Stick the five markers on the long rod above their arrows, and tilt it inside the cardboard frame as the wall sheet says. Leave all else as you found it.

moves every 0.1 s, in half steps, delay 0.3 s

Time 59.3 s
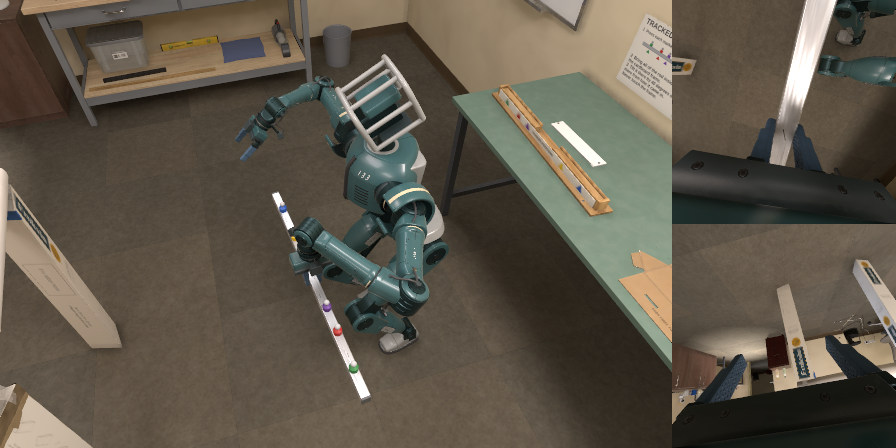C547 R403781606431569480528500404110e482762677 L477781452500600500593500536025e539751419

L432542504510500527500
L420550505513498531500
L414556507513498535500
L415560511515498535500
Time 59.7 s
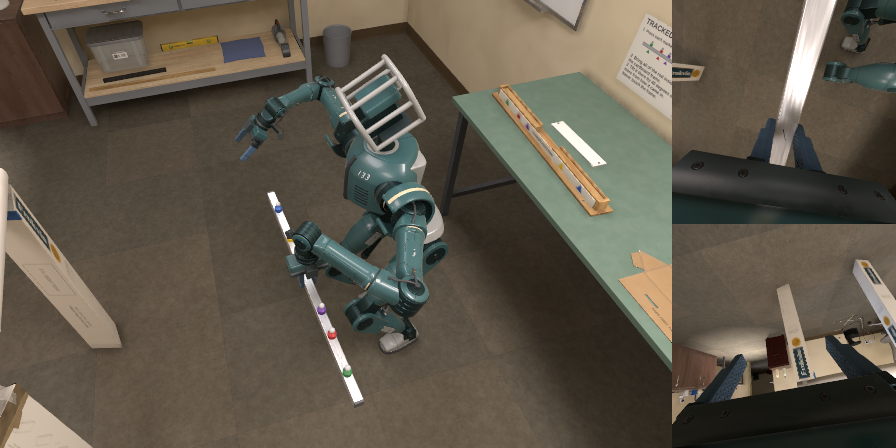C547 R403781606431569480528500404110e482762677 L469786452490599504593508536025e539754419

L421564515517496535500
L425568518517496535500
L434570522519494535500
L442572525521494532500e496534504
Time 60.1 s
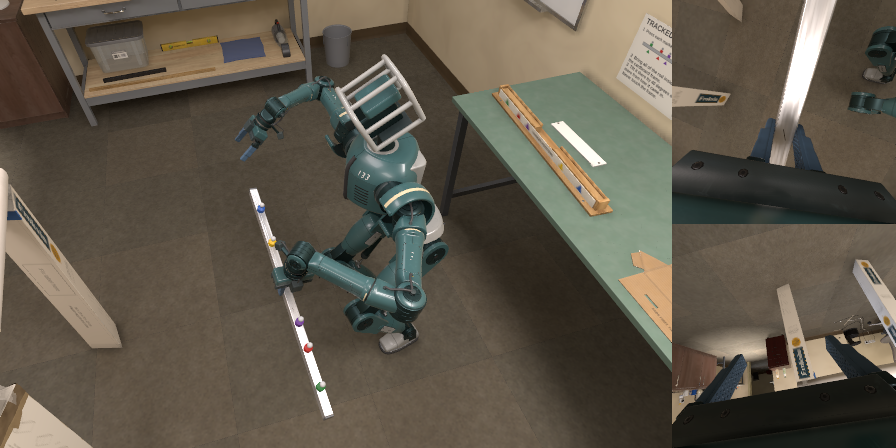C547 R403781606431570480528500404110e482762677 L451799454465593515588526539025e539762419

L450574528523492530500e498534504
L458574530522492528500
L468578531524490528500
L476576528524488526500
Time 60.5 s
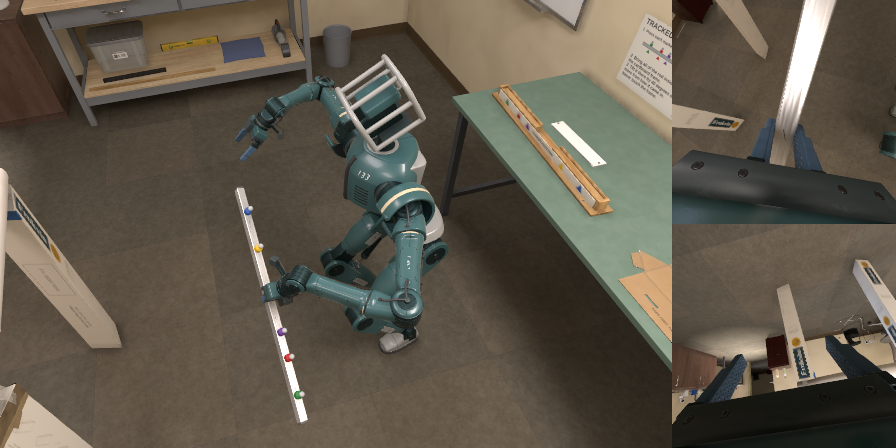C547 R403780606431569480528500404110e482762677 L437816459443578527578541547025e538770420

L486576525524488524500
L494574521524486524500
L503572518526484524500
L513568513526482522500
